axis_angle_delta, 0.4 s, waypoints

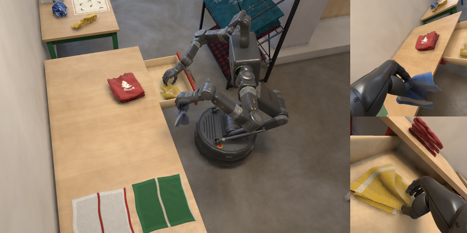R 508 -67 683, 12 4 -99, 92 37 13, 37, tips 15 21 124, 21 73 125, 4 73 125, -13 74 121, -28 76 109. L 445 429 1022, 13 -4 -99, -95 29 -14, 0, tips 14 -44 122, 16 -59 125, 4 -59 126, -12 -53 122, -28 -54 110. Base. Camera 563 1588 2383, -4 -62 -78, -100 0 6

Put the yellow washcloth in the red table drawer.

right position: 0.2 0.2 0.1; rotation: 0.52 -0.85 0.02 0.9; gripper: 2.7; thumb: 0.0 0.4 0.0; index: 0.0 -0.5 0.0; middle: 0.0 -0.5 0.0; ring: 0.0 -0.5 0.0; little: 0.1 -0.5 0.0
left position: 0.0 0.0 0.0; thumb: 0.6 -2.9 -1.6; index: 0.4 2.2 -0.9; middle: 0.1 1.3 -0.6; ring: 0.0 0.1 0.0; little: 0.0 0.0 0.0
base: 0.0 0.0 0.0
